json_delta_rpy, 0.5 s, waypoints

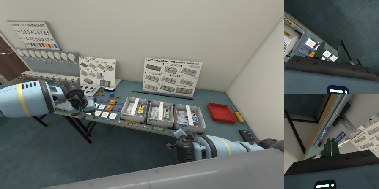R 348 -310 71, 61 -49 -62, 78 47 40, 5. L 474 251 160, 3 3 -100, -16 99 2, 42. Base. Head -8 42. Camera 110 -12 639, 74 -10 -67, -14 -99 0

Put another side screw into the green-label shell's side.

{"right": {"position": {"x": 45.0, "y": 95.2, "z": -8.7}, "rotation": {"roll": -13.6, "pitch": -21.8, "yaw": 15.0}, "grip": 0.00}, "left": {"position": {"x": 0.1, "y": 0.1, "z": -0.2}, "rotation": {"roll": 0.0, "pitch": -0.4, "yaw": 0.6}}, "base": {"forward": 0.3, "left": 0.1, "turn_left": 0.0}, "head": {"pan": -0.1, "tilt": -0.1}}
